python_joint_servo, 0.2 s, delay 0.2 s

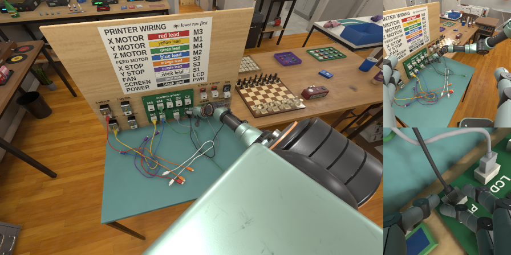R joints 9 34 64 52 -36 -60, 597 -504 86, 70 1 -72, 58 57 58, 14, tips 0 -19 143, 12 28 149, -12 -3 138. L joints -15 146 117 45 66 147, 431 128 617, 0 -96 -29, -100 0 0, 126, tips 0 75 145, 12 -74 147, -12 -74 147. Torso joints 854. Base. Camera 109 -51 809, 45 -42 -78, -68 -73 0
right.servo_j([0.163, 0.590, 1.122, 0.913, -0.631, -1.049])
right.gripper.move(0.014)
right.move_thumb(0.000, -0.019, 0.143)
right.move_index(0.012, 0.028, 0.149)
right.move_middle(-0.012, -0.003, 0.138)
left.servo_j([-0.259, 2.555, 2.034, 0.780, 1.152, 2.574])
left.gripper.move(0.126)
left.move_thumb(0.000, 0.075, 0.145)
left.move_index(0.012, -0.074, 0.147)
left.move_middle(-0.012, -0.074, 0.147)
torso.move(0.854)
base.move(0.000, 0.000, 0.000)

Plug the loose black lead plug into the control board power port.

right.servo_j([0.165, 0.589, 1.119, 0.913, -0.631, -1.049])
right.gripper.move(0.008)
right.move_thumb(0.000, -0.015, 0.143)
right.move_index(0.012, 0.022, 0.149)
right.move_middle(-0.012, -0.001, 0.141)
left.servo_j([-0.259, 2.555, 2.035, 0.779, 1.151, 2.574])
